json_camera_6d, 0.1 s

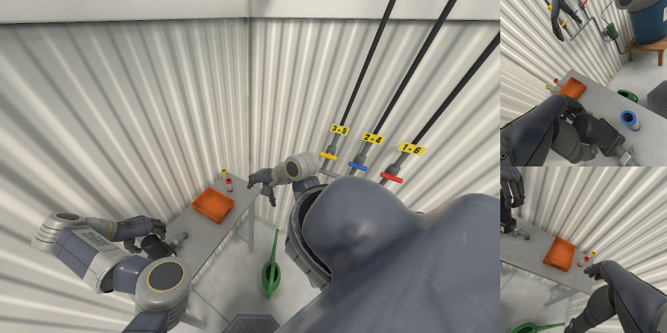R 41 103 618, 0 74 67, -70 -48 53, 96, tips 15 -12 123, 21 106 124, 4 106 125, -13 107 122, -28 104 102. L -340 262 568, 0 74 67, -78 42 -46, 60, tips 15 -11 124, 21 -84 125, 4 -86 125, -12 -87 122, -27 -89 109. Base. Camera 722, 0 -74 -68
{"right": {"position": [0.041, 0.103, 0.618], "rotation": [-0.714, 0.472, -0.518, -0.701, -0.481, 0.527], "gripper": 0.096, "thumb": [0.015, -0.012, 0.123], "index": [0.021, 0.106, 0.124], "middle": [0.004, 0.106, 0.125], "ring": [-0.013, 0.107, 0.122], "little": [-0.028, 0.104, 0.102]}, "left": {"position": [-0.340, 0.262, 0.568], "rotation": [0.621, 0.527, -0.580, -0.784, 0.419, -0.459], "gripper": 0.060, "thumb": [0.015, -0.011, 0.124], "index": [0.021, -0.084, 0.125], "middle": [0.004, -0.086, 0.125], "ring": [-0.012, -0.087, 0.122], "little": [-0.027, -0.089, 0.109]}, "base": [0.000, 0.000, 0.000]}

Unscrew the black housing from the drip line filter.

{"right": {"position": [0.041, 0.103, 0.618], "rotation": [-0.714, 0.472, -0.517, -0.701, -0.482, 0.526], "gripper": 0.096, "thumb": [0.015, -0.012, 0.123], "index": [0.021, 0.106, 0.124], "middle": [0.004, 0.106, 0.125], "ring": [-0.013, 0.107, 0.122], "little": [-0.028, 0.104, 0.102]}, "left": {"position": [-0.341, 0.264, 0.571], "rotation": [0.621, 0.529, -0.578, -0.783, 0.419, -0.459], "gripper": 0.064, "thumb": [0.015, -0.007, 0.124], "index": [0.021, -0.086, 0.125], "middle": [0.004, -0.086, 0.125], "ring": [-0.012, -0.087, 0.122], "little": [-0.027, -0.089, 0.109]}, "base": [0.000, 0.000, 0.000]}
